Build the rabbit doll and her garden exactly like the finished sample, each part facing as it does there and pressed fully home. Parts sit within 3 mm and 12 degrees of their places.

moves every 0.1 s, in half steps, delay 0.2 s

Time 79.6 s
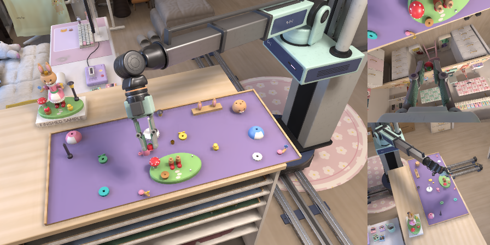C545 R475665392517586452598484507019e484619436

R531606496572490519500
R525606497557492513500
R516594498537494509500
R510572497
R504546500
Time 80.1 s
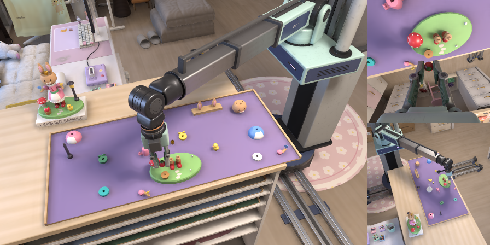C545 R481684391507600497599493509019e494630412

hold
hold
hold
hold
R500502498
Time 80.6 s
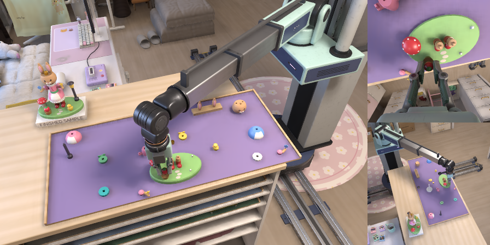C545 R482690392506600501599494509019e495635410

R498504496
R498508496
R498510498
R500512500
R500512500
R500512500
R500512500
